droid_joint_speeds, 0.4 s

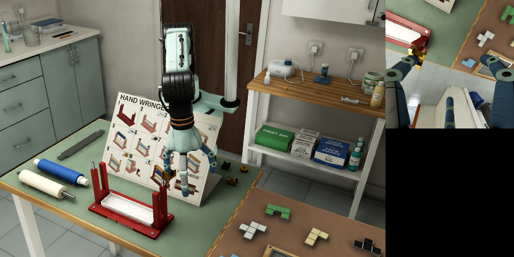R joints -31 48 46 3 74 -53, 575 371 222, 4 15 -99, 11 98 15, 128, tips 0 -72 147, 62 36 147, -62 36 147. Torso joints 301. Base. Camera 1256 749 816, -76 -41 -50, -48 88 1

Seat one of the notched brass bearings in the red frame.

[0.09, 0.11, -0.21, 0.08, 0.18, -0.33, 0.09, 0.000, 0.000, 0.000, 0.000, 0.000, 0.000, 0.000, 0.000, 0.000, 0.000, 0.000, 0.000, 0.000]
